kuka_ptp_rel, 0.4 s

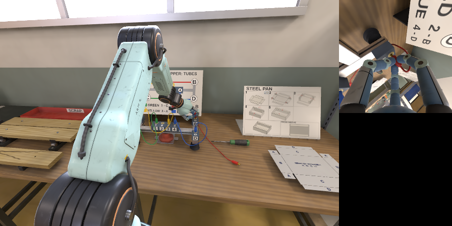R joints 4 43 91 -81 31 112, 666 -178 135, 47 -55 -69, 49 -49 72, 7, tips 0 -8 143, 13 5 145, -12 5 145. Torso joints 316. Base. Camera -146 -159 578, 87 14 -47, 14 -99 -3

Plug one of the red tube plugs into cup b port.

PTP_REL {A1 -1.34, A2 1.06, A3 0.52, A4 -5.66, A5 3.46, A6 5.02}
GRIP(0.0)
